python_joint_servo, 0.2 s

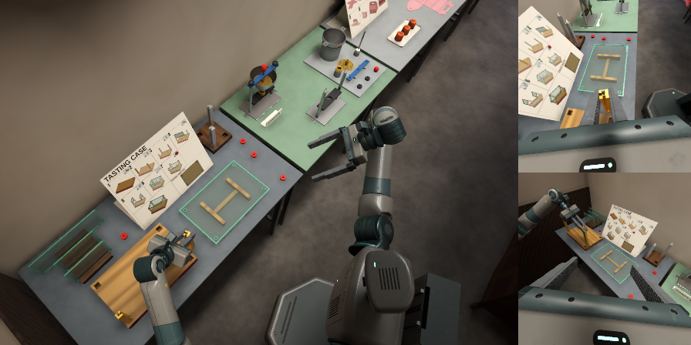R joints 125 79 -46 132 -60 96 51, 350 -334 434, 72 34 -60, 34 -93 -13, 128. L joints 85 22 -57 77 -73 84 -39, 683 -18 219, -6 -70 -71, -100 8 0, 20. Torso joints 617. Base. Camera 380 318 1437, 11 -47 -87, -94 -33 6
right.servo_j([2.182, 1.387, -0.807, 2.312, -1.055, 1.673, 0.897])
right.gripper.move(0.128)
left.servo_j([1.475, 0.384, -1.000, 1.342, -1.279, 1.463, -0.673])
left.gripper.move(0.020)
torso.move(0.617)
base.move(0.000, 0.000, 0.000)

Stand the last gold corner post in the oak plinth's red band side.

left.servo_j([1.477, 0.348, -0.988, 1.189, -1.197, 1.615, -0.933])
left.gripper.move(0.000)
